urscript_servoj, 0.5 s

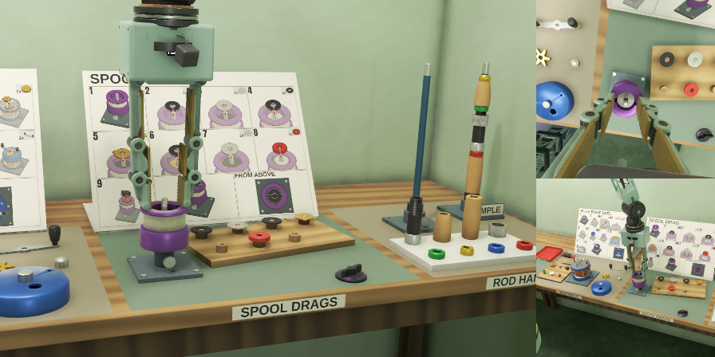R joints 41 45 118 1 17 -43, 535 -440 904, 0 0 -100, 2 -100 0, 46. Torso joints 221. Camera -459 -206 1170, 90 -36 -23, -36 -93 4
servoj([0.7183, 0.7810, 2.0642, 0.0132, 0.2968, -0.7480])
rq_move(189)
set_torso([0.221])

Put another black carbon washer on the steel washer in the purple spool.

servoj([0.7234, 0.7671, 2.0431, 0.0117, 0.3318, -0.7341])
rq_move(187)
